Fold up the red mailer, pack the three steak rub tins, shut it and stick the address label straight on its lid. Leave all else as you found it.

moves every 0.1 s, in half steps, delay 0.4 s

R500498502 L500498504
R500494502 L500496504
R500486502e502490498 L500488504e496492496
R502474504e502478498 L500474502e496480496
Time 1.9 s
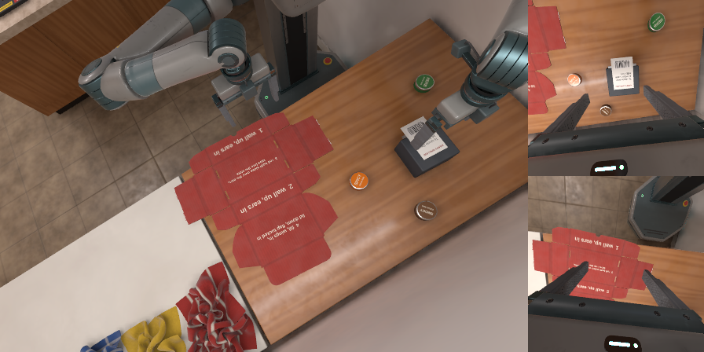C572 R462681350500600500587500550128e381636353 L578678326500600500587500550128e615623402

R502462504e502462498 L500460502e494464496
R502450504e502452498 L502450504e496454498
R500438504e502446498 L502438504e494446498
R500432502e504444496 L502432504e494442498
R500434502e504444496 L500434504e494444496
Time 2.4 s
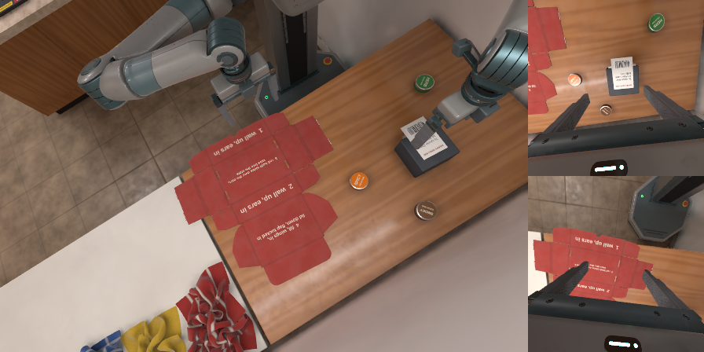C572 R462680350500600500587500550128e381635353 L578678326500600500587500550128e615622402

R502436502e504444496 L500438504e494444496
R502440504e502444498 L500440502e494446496
R502444504e502446498 L500444502e496448496
R500440504e502444498 L500440502e496444496
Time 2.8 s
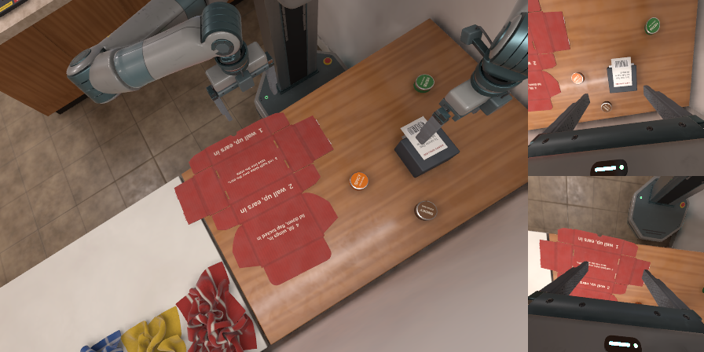C572 R462670350500600500587500550128e381627353 L578668326500600500587500550128e615613402

R500440504e502442498 L500440504e496444498
R500440504e500442500 L502442504e496444498
R500446504e500446500 L502446504e496450498
R502446502e502450498 L502446504e496450496
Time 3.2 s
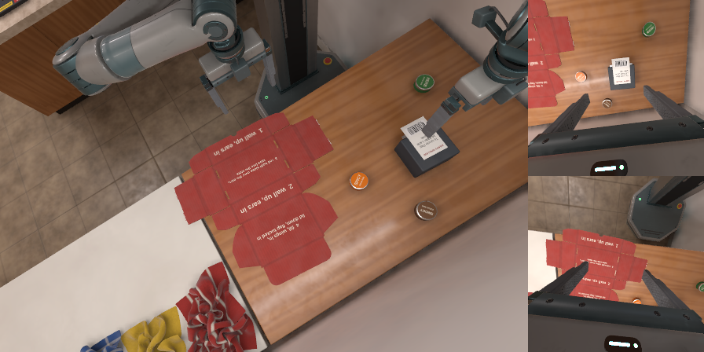C572 R462660350500600500587500549128e381617352 L578658326500600500587500550128e615604402

R502446502e502448498 L500444504e496450496
R502440502e502444498 L500440504e496446496
R500440504e502442498 L500440504e496444496
R500438504e502440498 L502438504e496442496
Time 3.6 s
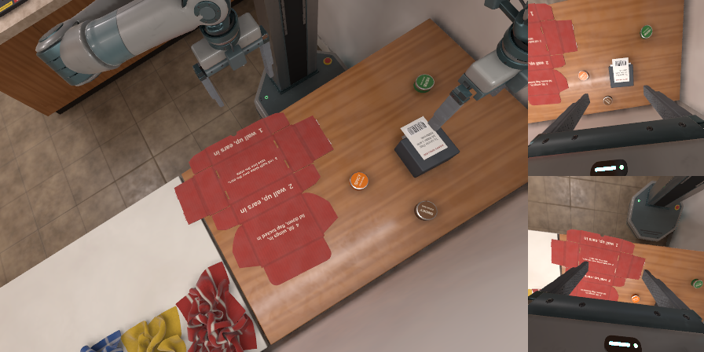C572 R462651350500600500587500550128e381608353 L578649326500600500587500550128e615594402

R500438504e502440498 L502438504e494442496
R502438504e502442498 L502440504e494444496
R502444504e502446498 L500444502e494448496
R502452504e500450500 L500454502e496452496
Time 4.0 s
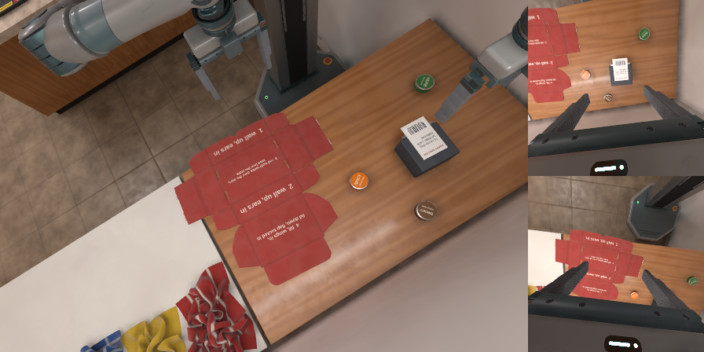C572 R462642350500600500587500550128e381599353 L578640326500600500587500550128e615585402

R500466502e500458500 L500464502e496462496
R500478502
hold
hold
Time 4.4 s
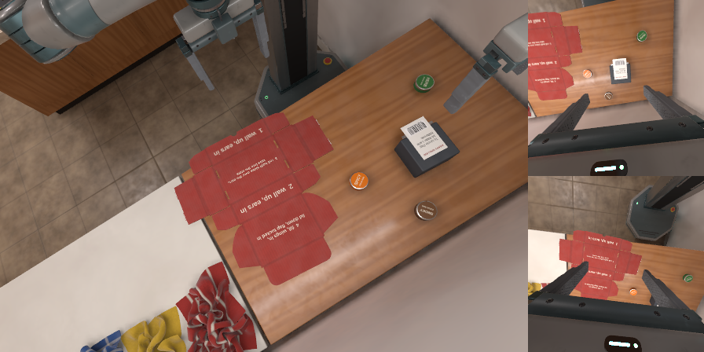C572 R462632350500600500587500550128e381589353 L578630326500600500587500550128e615576402

hold
R502496504
hold
hold
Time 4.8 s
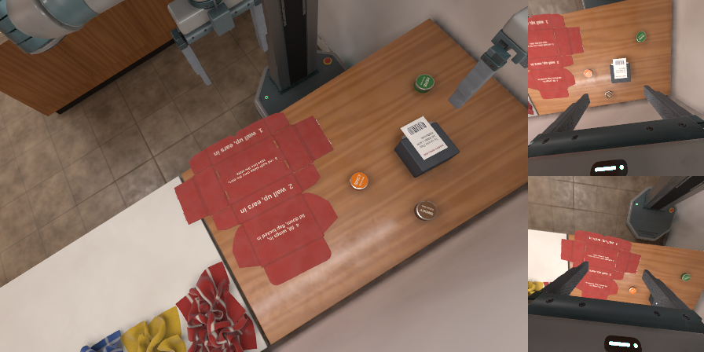C572 R462628350500600500587500550128e381584353 L578626326500600500587500550128e615571402

B500499500
B498495500
B496488501
B493481502
B491473502
B488466502
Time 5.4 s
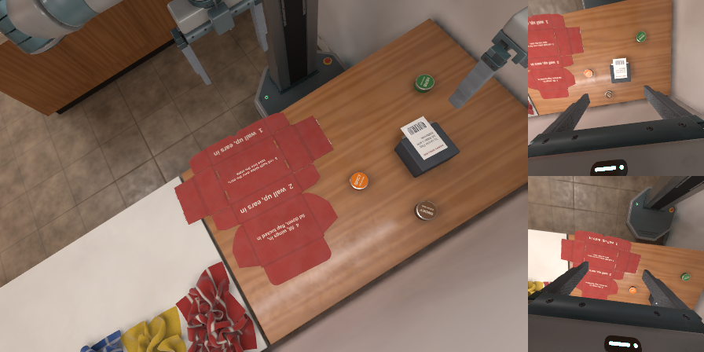C572 R462628350500600500587500550128e381584353 L578626326500600500587500550128e615571402

B486460502
B484455503
B483449503
B481444504
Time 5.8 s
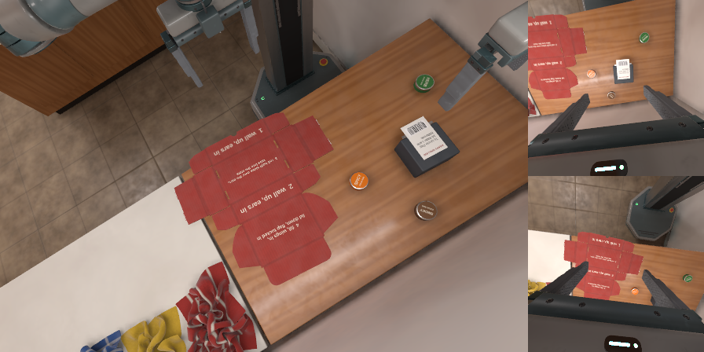C572 R458628349500600500587500550128e374584351 L574626325500600500587500550128e608570401

B480441504
B478438504
B478435503
B477432504
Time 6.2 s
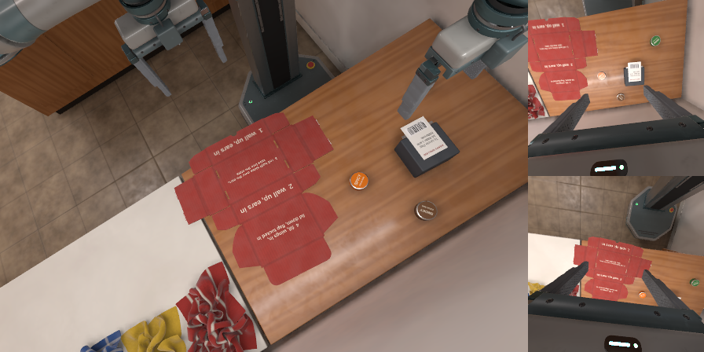C572 R437628345500600500586500551128e356584347 L554626322500600500586500551128e590570398

B477431504
B476431505
B477432504
B477434504
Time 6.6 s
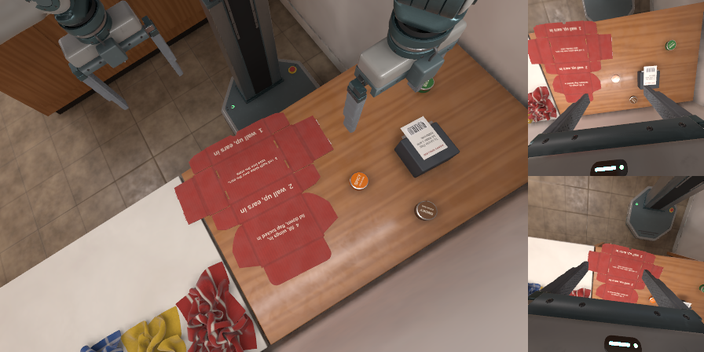C572 R412628339500600500586500551128e331584340 L529626317500600500586500552128e564571394

B478436504
B479439504
B480442504
L502498504 B482447503
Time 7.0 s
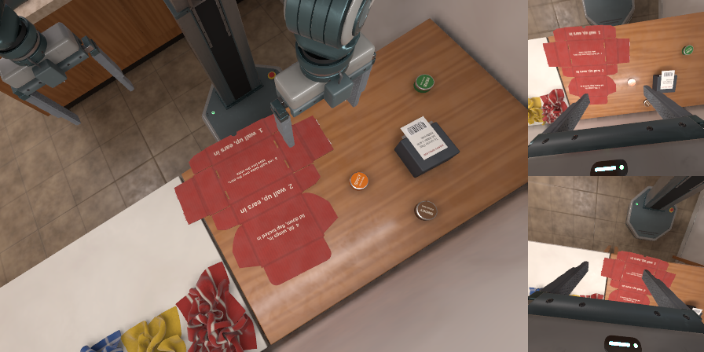C572 R384628332500600500585500553128e303584332 L501626312500600500585500553128e536571389

B483452503
B485457502
B487463502
B490470502
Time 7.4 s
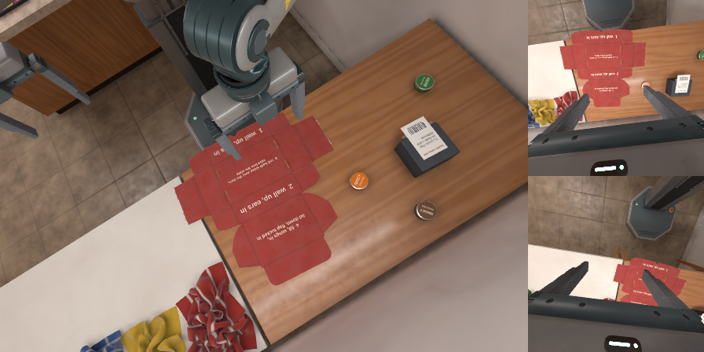C572 R360628326500600500584500554128e279584324 L477626307500600500584500554128e510571385

B492477502
B495484501
B497491501
hold
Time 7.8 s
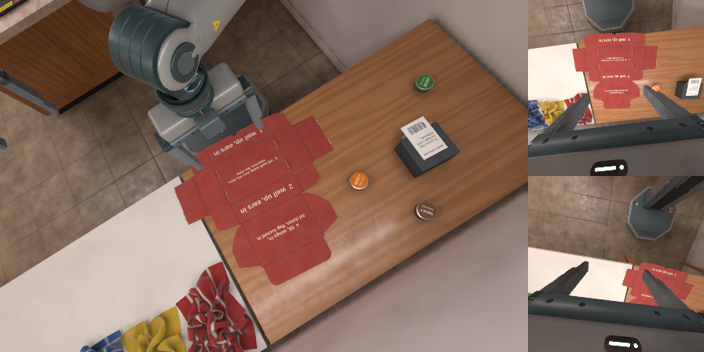C572 R341628321500600500584500554128e261584319 L459626303500600500584500554128e492571381

hold
hold
hold
hold
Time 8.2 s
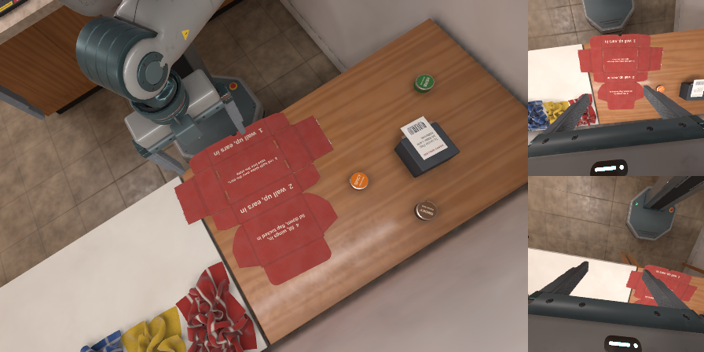C572 R334628319500600500584500554128e254584317 L452626301500600500584500555128e485571380

R536518501502516498460 L529526514500484500460
R576536500506530498500 L564554525500470500460
R612552499508544499500 L595580536500456500460
R627556498510548499500 L605588537500452500460
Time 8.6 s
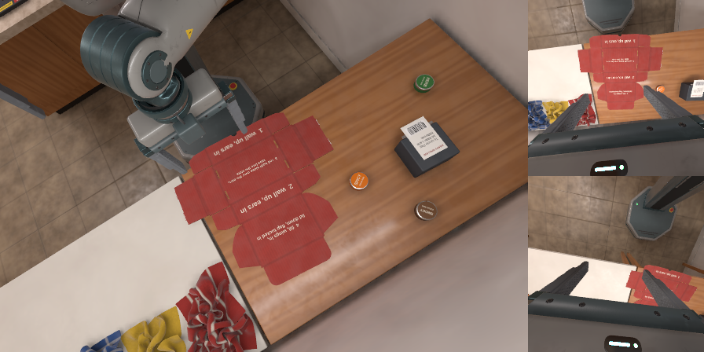C572 R335628319500600500584500555128e254584317 L453626302500600500584500555128e485571380

R627558498510548497500 L603590538500452500460
R619558498508548497500e599518448 L597586538500452500460e554546547
R616558499508550495500e596518454 L593584540500452500466
R616558499508550495500 L595584540500452500500
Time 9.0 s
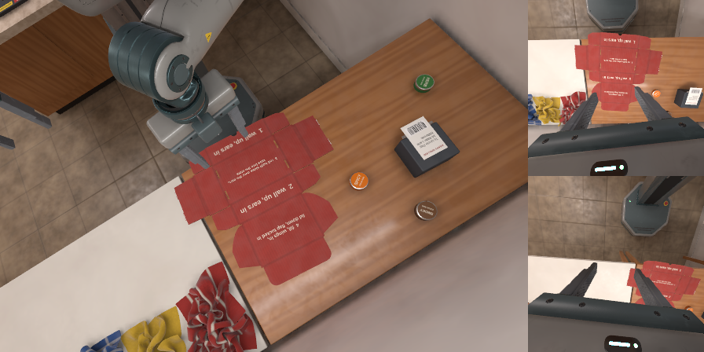C572 R343633319501600503590498543088e262585311 L459632304500600500576500565074e491575384

R621558498508550495500 L599588540500452500500
R623558496508550497500 L601588540500452500500
R625560496510548497500 L601588538498452500500
R623558496508548497500 L597588538498452498500e529546536
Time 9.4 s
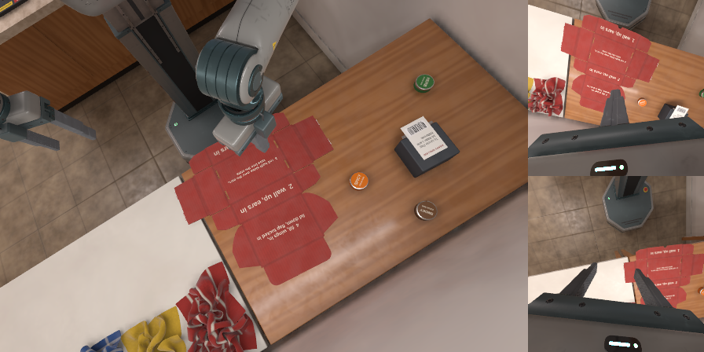C572 R364642317503600508598496517088e279587301 L476647310500600500556500583000e501582392

R623558496508550495500 L591590535498454498500
R621558496508550495500 L582594533500454498500
R621558494508550495500 L560602527500458500500
R621558494508550495500e595540496 L539614519500462500500
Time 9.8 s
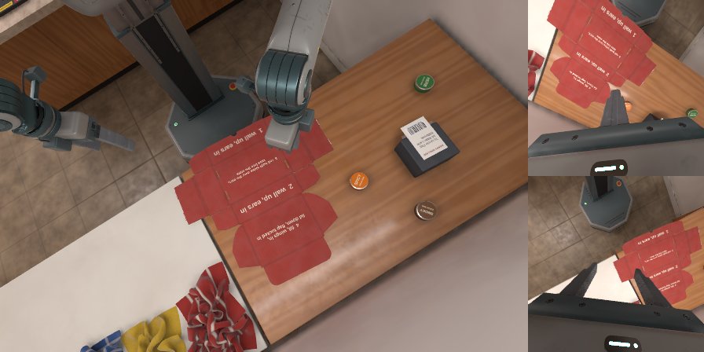C572 R384652317507599512599494488088e295592295 L492662316500600501531500595000e508591400

R621558494508550497500e598540500 L515624511500466500500
R619558494508550497500e598540504 L501624508500470500500
R615562493508548497500e590544507 L494592504498478498500
R605568494508548495500
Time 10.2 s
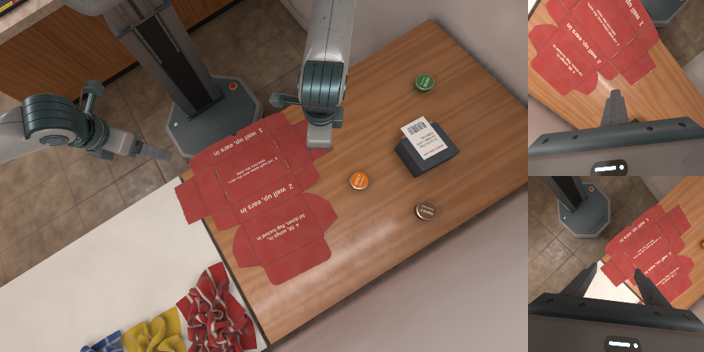C572 R404662316513598515592494461088e311599293 L506677321500600500505500600000e512599405

R581582494508550495500
R554596496508550495500 L498500504
R526616498508550495500 L498498504500500500500
R506620498508546495500
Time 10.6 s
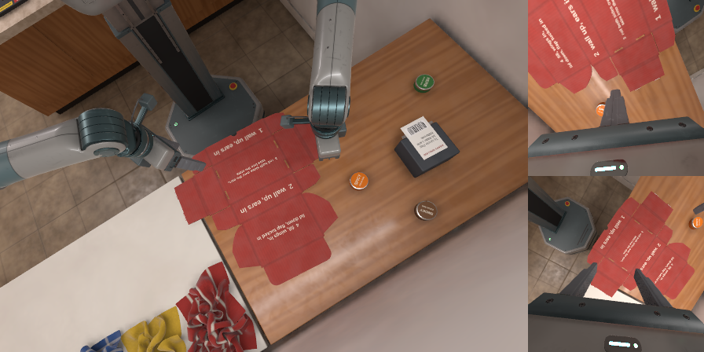C572 R423672314518597516578496437088e327605293 L508697322499600501487499599000e510610405

R496592502504534496500
R494550500
hold
R498502502
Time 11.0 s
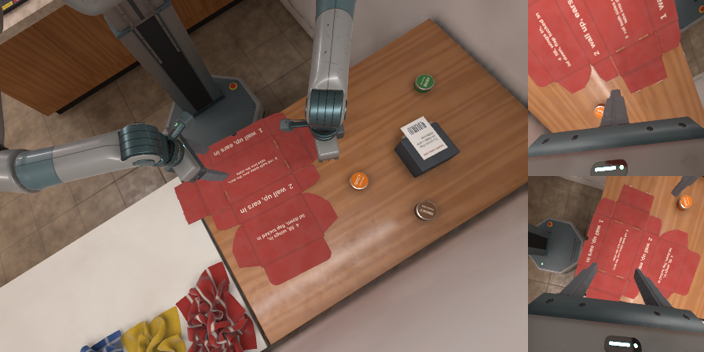C572 R435687314524596515557499418088e334615295 L508699322500600500485500599000e510611405

R498498502500500500500
R498498502
hold
hold
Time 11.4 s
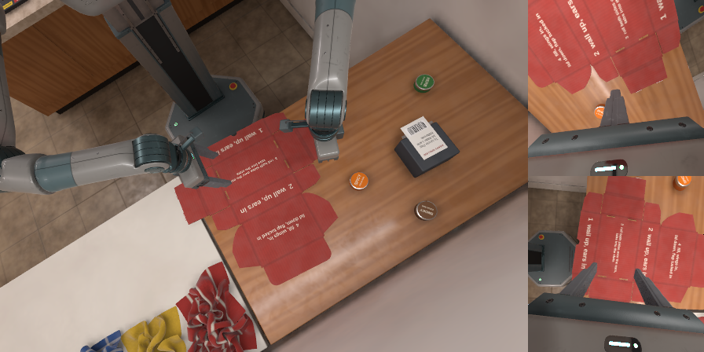C572 R434699313527595513544500410088e332623297 L508699322500600500486500599000e510611405

R498496502 L498494502
L498494504
hold
hold
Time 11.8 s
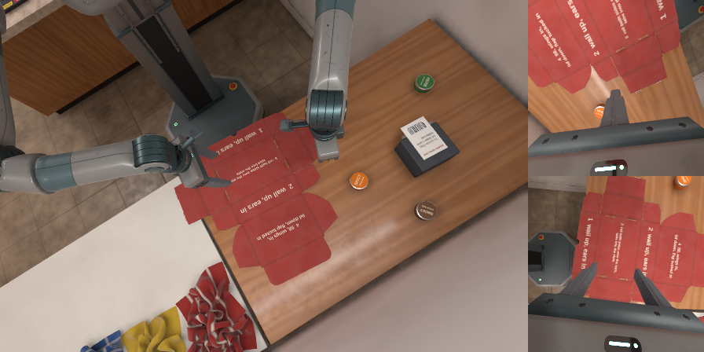C572 R434699313527595513544500410088e332623297 L508700322500600500486500599000e510611405

hold
E502500
E519502
E548505
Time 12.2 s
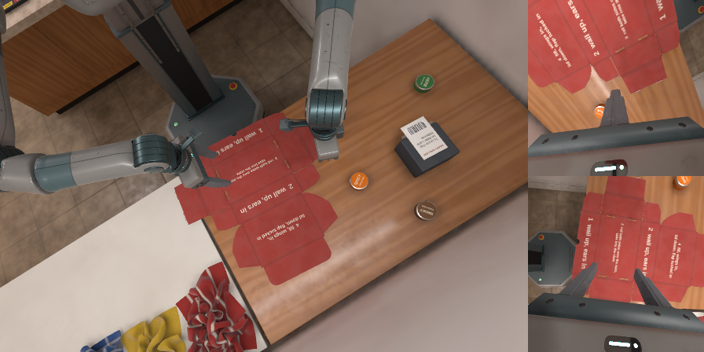C572 R434699313527595513544500410088e332623297 L508699322500600500486500599000e510611405

E580509
E598511
E595511
E569508
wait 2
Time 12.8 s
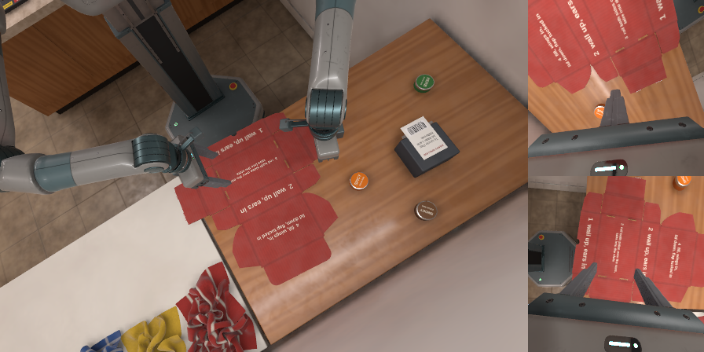C572 R434699313527595513544500410088e332623297 L508699322500600500486500599000e510611405

hold
hold
hold
hold
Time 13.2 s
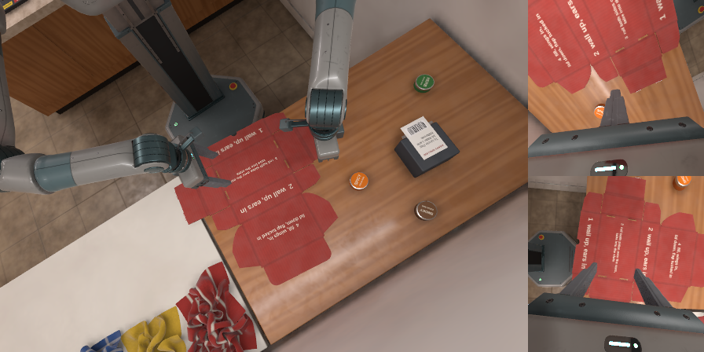C572 R434699313527595513544500410088e332623297 L508699322500600500486500599000e510611405

R501530503 L499516502
R503562502 L502536501
R503590502 L502554501
R504598501 L503558499
R503598499 L502558501
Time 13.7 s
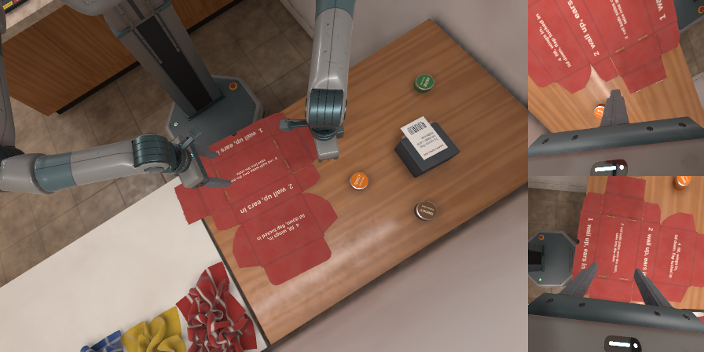C572 R434699313527595513544500410088e332623297 L508699322500600500486500599000e510611405

R502596501 L502556501e479530481
R501580503e517540518 L502556501
R501562503e512530515 L503556502
R500546500e511522512 L503556502
